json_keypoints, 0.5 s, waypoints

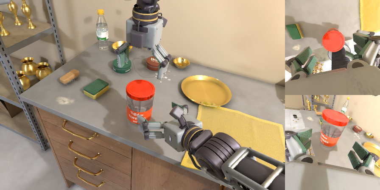R 613 -101 1040, 53 77 -34, 82 -57 0, 112. L 667 -21 1149, 1 0 -100, 0 -100 0, 112. Camera 201 -215 1480, 71 28 -65, 41 -91 5
{"right": {"points": [549.2, -194.0, 1081.2, 559.2, -63.7, 1040.3, 667.6, -138.9, 1039.9]}, "left": {"points": [666.0, -21.3, 1269.4, 666.9, -87.2, 1149.4, 666.8, 44.8, 1149.4]}}

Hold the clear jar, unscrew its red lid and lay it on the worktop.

{"right": {"points": [548.9, -184.0, 1078.4, 559.9, -54.3, 1036.1, 667.6, -130.4, 1036.1]}, "left": {"points": [664.3, -20.1, 1257.4, 664.3, -86.2, 1137.4, 664.1, 45.8, 1137.4]}}
